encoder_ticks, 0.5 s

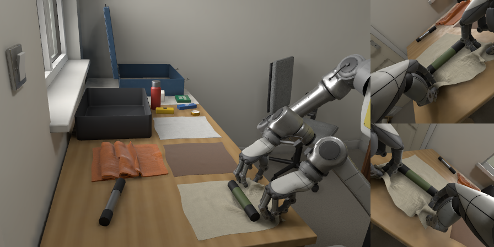R joints 32 30 -52 128 12 -101 66, 537 -92 15, 0 0 -100, 100 5 0, 21, tips 16 36 131, 25 74 134, 7 73 133, -11 44 69. L joints 26 20 -43 125 7 -101 49, 543 82 14, 0 0 -100, -99 12 0, 6, tips 18 -46 129, 24 -68 133, 6 -68 132, -11 -44 68. Torso joints 641. Base. Camera 990 695 551, -24 -90 -36, -97 24 5
2410,2393,1456,3505,2184,901,2794,21,16,36,131,25,74,134,7,73,133,-11,44,69,2343,2281,1559,3473,2126,896,2608,6,18,-46,129,24,-68,133,6,-68,132,-11,-44,68,641,0,0,2048

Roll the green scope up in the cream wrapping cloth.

2408,2394,1456,3494,2185,912,2792,4,16,44,130,25,65,133,6,65,132,-11,44,64,2343,2281,1560,3464,2129,903,2605,17,15,-34,134,25,-70,135,6,-70,135,-11,-44,69,641,0,0,2048
